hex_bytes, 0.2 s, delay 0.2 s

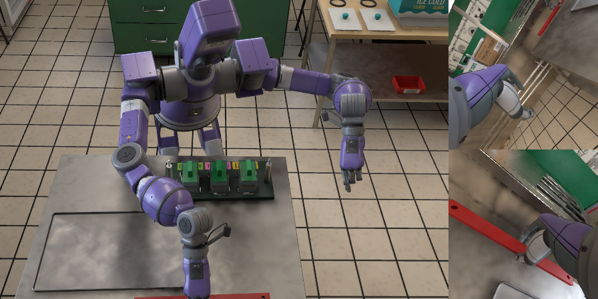R -28 1139 600, -1 100 0, 5 0 -100, 24, tips 15 26 124, 24 64 125, 6 65 125, -10 42 56. L 396 1026 928, 24 97 -6, 23 1 97, 35, tips 15 -12 125, 15 -81 125, 6 -43 74, -10 -40 66. Base. Camera 2019, 2 70 71, 100 -3 0

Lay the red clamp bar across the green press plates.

800800800800800800E75800800800800800800800800800800800800800800800800800800A3380080080080080080080080080080080080071D87979D
